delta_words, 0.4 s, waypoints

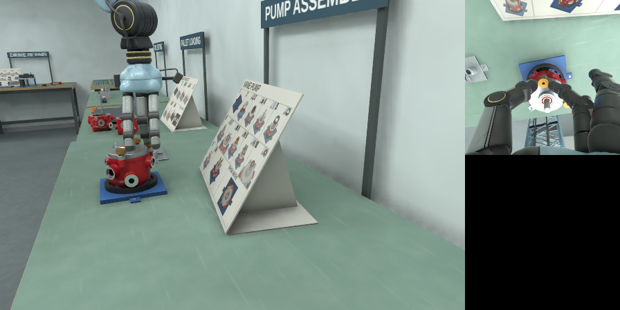R -225 194 873, 1 100 0, 11 0 -99, 19, tips 0 -21 175, 30 96 176, 0 21 178, -30 95 176. Base. Camera 338, -1 28 96, 100 2 0

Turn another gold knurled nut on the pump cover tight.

R up 9 near 1 ccw 12 open 8t500496501i500518490m500504500r500521488 B500500500
